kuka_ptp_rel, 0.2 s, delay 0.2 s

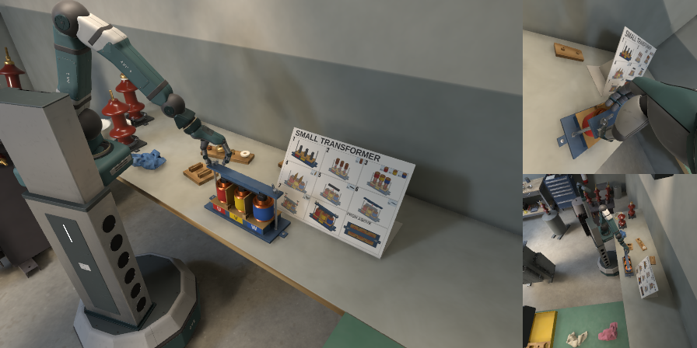R joints 79 8 134 1 0, 163 -433 186, 0 0 -100, 20 -98 0, 43, tips 7 18 124, 21 76 125, 4 75 125. Torso joints 598. Base. Camera -731 -926 814, 77 28 -57, 32 -95 -4

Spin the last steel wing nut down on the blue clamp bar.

PTP_REL {A1 -0.18, A2 0.51, A3 -0.60, A4 0.07, A5 0.15}
GRIP(46.1)
SET_thumb({thumb_x 3.7, thumb_y 1.3, thumb_z 0.7})
